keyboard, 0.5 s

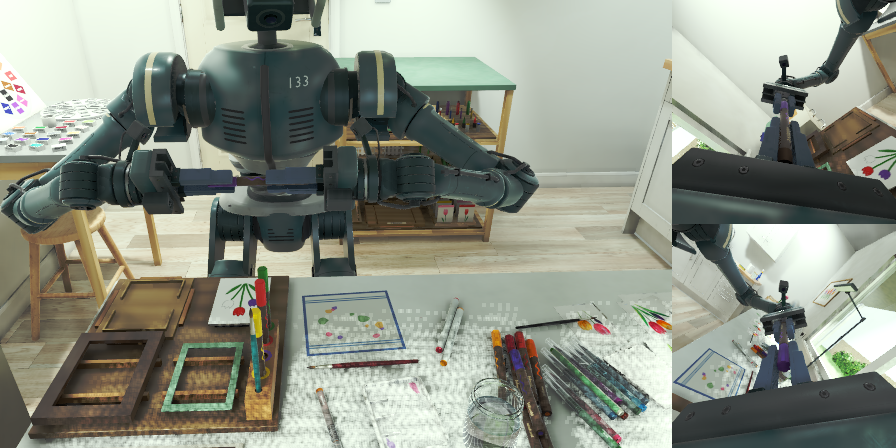R -164 304 693, 100 -1 4, 1 -82 -57, 15. L -91 304 694, -100 1 -4, -1 83 56, 13. Base. Camera 601, 0 48 88, 100 0 0

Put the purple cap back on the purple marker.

R> d10 w1 x15 L> x13
